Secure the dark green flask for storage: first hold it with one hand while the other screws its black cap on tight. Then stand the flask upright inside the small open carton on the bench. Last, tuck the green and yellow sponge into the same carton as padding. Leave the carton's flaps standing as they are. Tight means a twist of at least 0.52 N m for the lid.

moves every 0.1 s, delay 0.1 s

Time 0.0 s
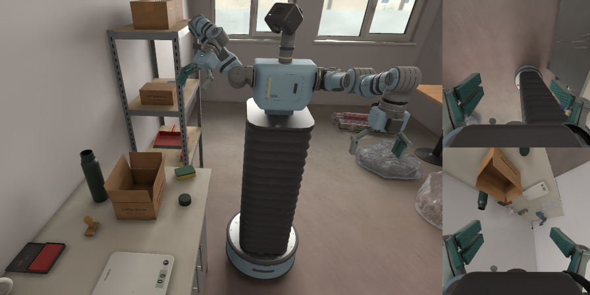C532 R466582490452566442576498435120e470540579 L612609415500600500400500507120e616570472

hold
R500503500 L500502500
R500509500e499509500 L500509500e500510500
R500518500e500517500 L500518500e500519500
R500525500e499525500 L500526501e500529499
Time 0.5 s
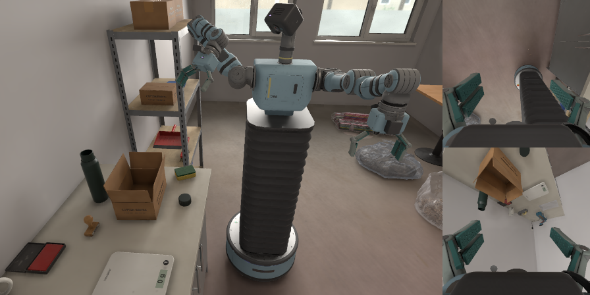C532 R466585491452566442576498435120e469543578 L612613414500600500400500507120e616574471

R500527500e498527499 L500527501e500532498
R500524500e500524500 L500524501e500527499
R500519500e504520502 L500519501e500516502
R500510501e506513503 L500510501e500506503
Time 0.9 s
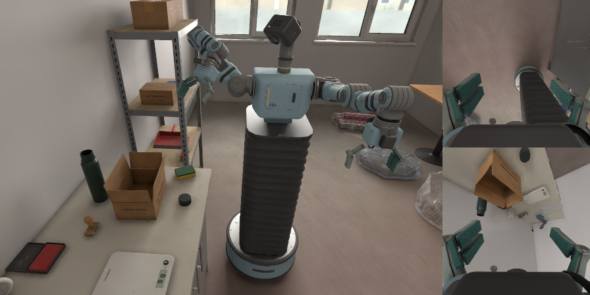C532 R466596490452566442576498435120e469554579 L612624414500600500400500507120e616585471

hold
hold
hold
hold
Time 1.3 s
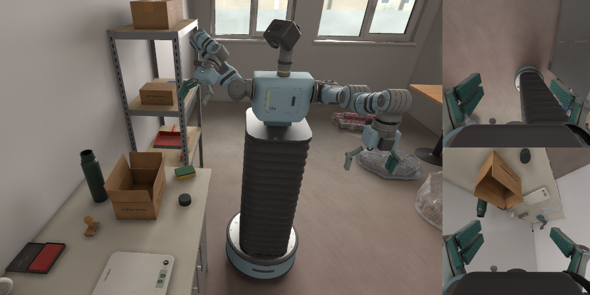C532 R466596491452566442576498435120e470555579 L612624415500600500400500507120e616585472

R499501499500501500485
R496501497497504498500
R493501494494507495500
R490502492491510493500
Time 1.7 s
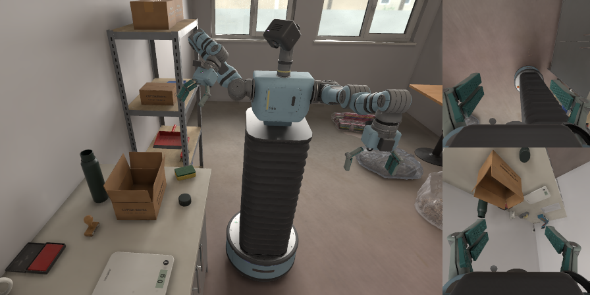C532 R465597489451565442572493431105e468556577 L612624415500600500400500507120e616585472

R487503491490512492500
R486503490489513492500 L500501500
R485503489489513492500
R485503489489514492500
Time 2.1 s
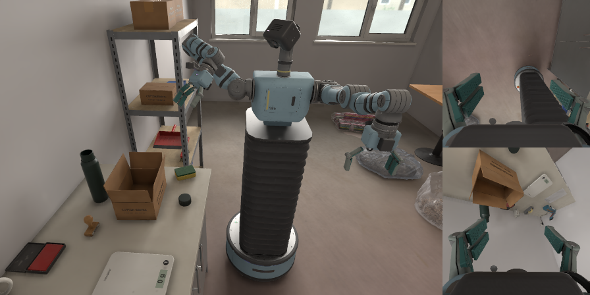C532 R459598485449562441557474422105e460562572 L612624415500600500400500507120e616585472

R486504490489514492500
R485504491488514492500
R485504491488514492500
R484505491488514492500
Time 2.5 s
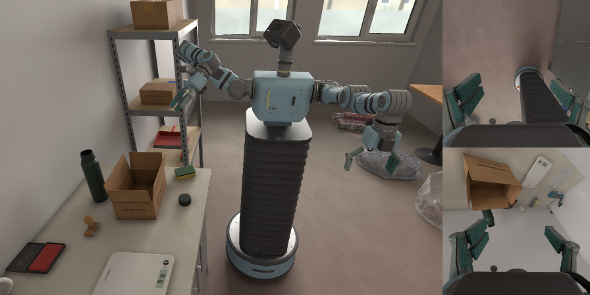C532 R454599481446560441540457419105e455566568 L612624415500600500400500507120e616585472

R484505491488514492500
R484505491487514492500
R485505491488514492500
R485506491488514492500
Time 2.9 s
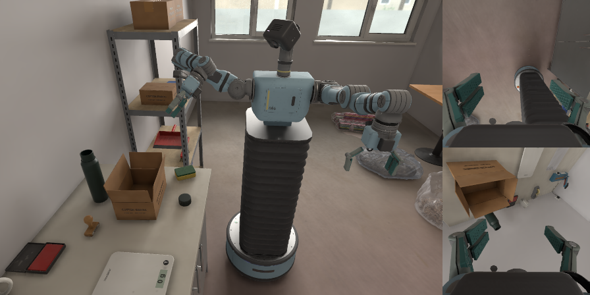C532 R447602477442557442518440422105e450573563 L612624415500600500400500507120e616585472

R484506492488514493500
R484506493487513493500
R484506493487513492500
R484507493487513492500
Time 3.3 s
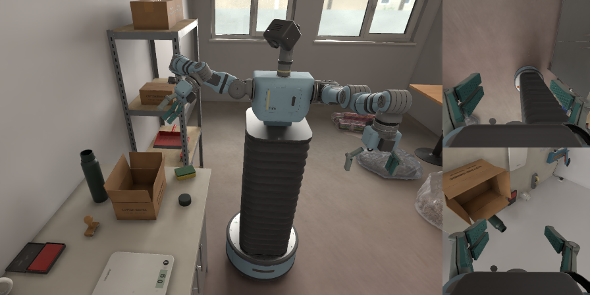C532 R441604474437554444497426433105e447579558 L612624415500600500400500507120e616585472

R483508494487514492500
R484508494487514492500
R484507495487513493500
R484507495488513493500
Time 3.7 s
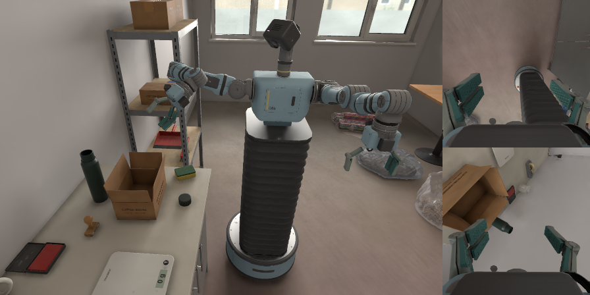C532 R433608471433551447474416452105e444588554 L612624415500600500400500507120e616585472

R483508495487513493500
R483509496487513493500
R484509497487513493500
R483509497487513493500
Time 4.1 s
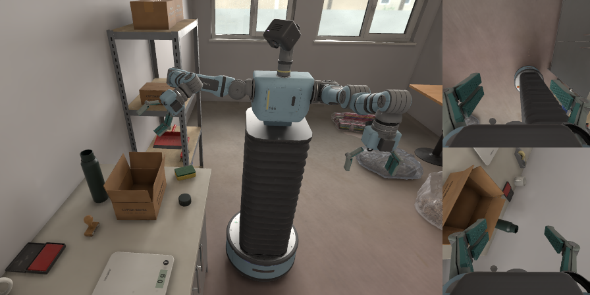C532 R426612469429550451458413474105e443593551 L612624415500600500400500507120e616585472

R483509497486513493500
R484510497486512493500
R483510498486512493500e498518496
R482510499486513493500e499523494
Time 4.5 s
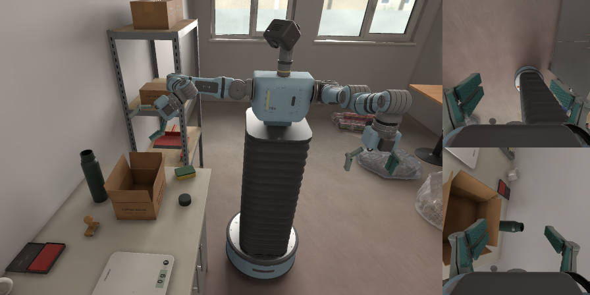C532 R420615468426548454447415496105e442598550 L612624415500600500400500507120e616585472

R483511499486513493500e499528493
R484511499486512493500e500522494
R483511500486512493500e500513497
R483511500486512493500e500509497
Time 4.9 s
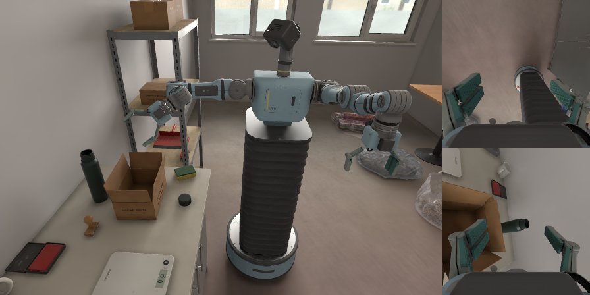C532 R412620467423547458440424525105e442608547 L612624415500600500400500507120e616585472

R483512501486513493500e501512497
R484511501486512494500
R484512501486512494500
R483512501486512494500
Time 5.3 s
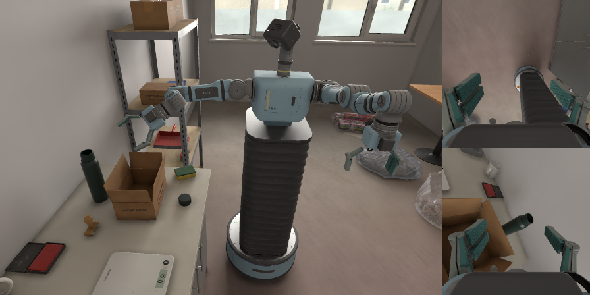C532 R405625467420547463440438550105e442612546 L612624415500600500400500507120e616585472

R483513501485512494500
R483512501485512494500
R483513502486512493500
R482513502486512493500
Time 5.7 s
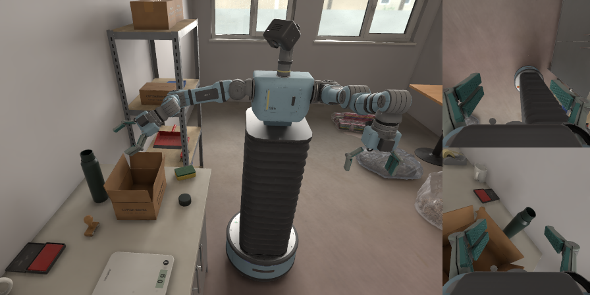C532 R397631468419548467445456571105e443618545 L612624415500600500400500507120e616585472

R482513502486512494500
R483513502485512495500
R482514502485512495500
R480515502485512494500
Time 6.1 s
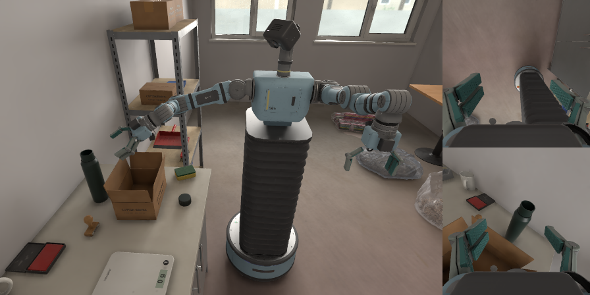C532 R391636468418548470454474585105e444622543 L612624415500600500400500507120e616585472

R480516501486512494500
R478517501487511495500
R478517501488509496500
R486511501492505498500
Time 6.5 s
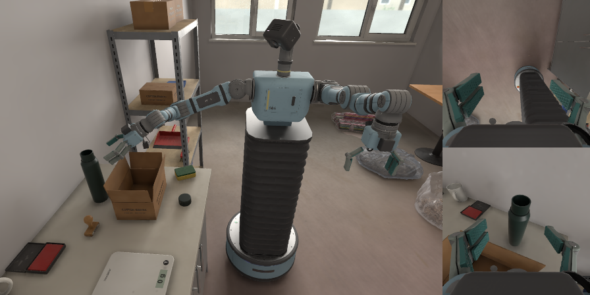C532 R382643469417550475468495594105e446628540 L612624415500600500400500507120e616585472

R494504501
hold
R500499501500500500500
R500499500
